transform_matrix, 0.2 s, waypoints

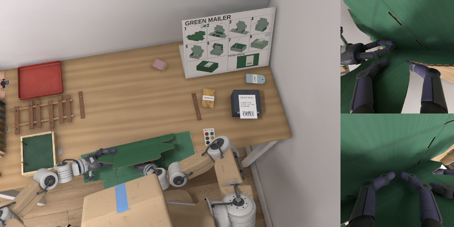R 355 17 22, 63 39 -67, -2 87 50, 11, tips 0 -13 145, 0 15 147. L 366 90 66, 27 -84 -47, 71 50 -49, 38, tips 0 26 145, 0 -28 146. Base. Camera 9 -77 1438, 34 -7 -94, -18 -98 0
right matrix: -0.777 -0.017 0.630 0.355 0.300 0.868 0.395 0.017 -0.554 0.496 -0.669 0.022; gripper: 0.011; thumb: 0.000 -0.013 0.145; index: 0.000 0.015 0.147
left matrix: -0.652 0.709 0.268 0.366 0.204 0.505 -0.839 0.090 -0.730 -0.492 -0.474 0.066; gripper: 0.038; thumb: 0.000 0.026 0.145; index: 0.000 -0.028 0.146
base: 0.000 0.000 0.000

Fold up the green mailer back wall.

right matrix: -0.789 -0.023 0.614 0.356 0.289 0.868 0.404 0.016 -0.542 0.496 -0.678 0.014; gripper: 0.033; thumb: 0.000 -0.034 0.151; index: 0.000 0.016 0.147
left matrix: -0.667 0.696 0.266 0.361 0.198 0.510 -0.837 0.091 -0.718 -0.506 -0.478 0.060; gripper: 0.041; thumb: 0.000 0.030 0.146; index: 0.000 -0.031 0.146
base: 0.001 0.001 0.001
